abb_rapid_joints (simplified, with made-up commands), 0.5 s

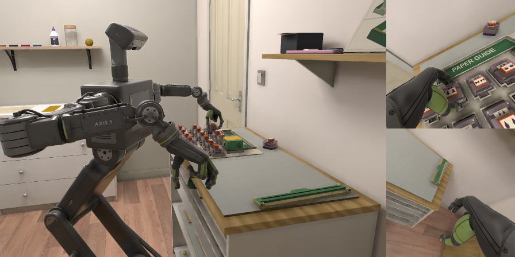R joints 95 89 -87 119 87 -61 11, 420 -357 1001, 0 -1 -100, 94 35 0, 67, tips 14 6 125, 24 88 126, 7 88 125, -10 41 66, -21 39 59. L joints 96 123 -99 107 89 -54 19, 266 581 924, 3 -26 -97, -86 -50 11, 47, tips 15 -14 124, 24 -76 125, 6 -76 125, -10 -43 56, -22 -42 51. Torso joints 397. Base. Camera 637 -1065 1339, -28 93 -24, 96 29 -1
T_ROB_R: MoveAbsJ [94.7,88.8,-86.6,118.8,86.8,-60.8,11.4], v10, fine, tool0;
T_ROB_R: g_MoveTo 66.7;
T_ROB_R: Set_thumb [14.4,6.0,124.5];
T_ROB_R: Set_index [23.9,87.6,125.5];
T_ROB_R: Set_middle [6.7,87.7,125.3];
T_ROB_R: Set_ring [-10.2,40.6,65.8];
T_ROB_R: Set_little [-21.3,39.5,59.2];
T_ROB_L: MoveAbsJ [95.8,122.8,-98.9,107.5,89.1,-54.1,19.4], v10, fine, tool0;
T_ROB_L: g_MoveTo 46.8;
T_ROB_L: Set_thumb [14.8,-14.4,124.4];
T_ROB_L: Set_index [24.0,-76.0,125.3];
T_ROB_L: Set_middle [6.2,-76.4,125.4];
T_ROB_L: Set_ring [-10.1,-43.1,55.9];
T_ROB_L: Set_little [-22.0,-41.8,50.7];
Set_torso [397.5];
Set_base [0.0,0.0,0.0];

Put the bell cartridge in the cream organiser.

T_ROB_R: g_MoveTo 66.8;
T_ROB_R: Set_thumb [14.5,6.0,124.6];
T_ROB_R: Set_index [23.9,87.4,125.5];
T_ROB_R: Set_middle [6.6,87.6,125.3];
T_ROB_R: Set_ring [-10.3,40.6,65.2];
T_ROB_R: Set_little [-20.9,39.5,59.4];
T_ROB_L: MoveAbsJ [97.0,123.6,-102.4,107.1,89.8,-49.1,18.6], v30, fine, tool0;
T_ROB_L: g_MoveTo 32.2;
T_ROB_L: Set_thumb [16.6,-33.4,121.4];
T_ROB_L: Set_index [23.1,-66.0,123.6];
T_ROB_L: Set_middle [5.8,-67.6,123.3];
T_ROB_L: Set_ring [-10.3,-43.3,55.8];
T_ROB_L: Set_little [-21.6,-41.9,50.5];
Set_base [-0.1,0.2,0.0];
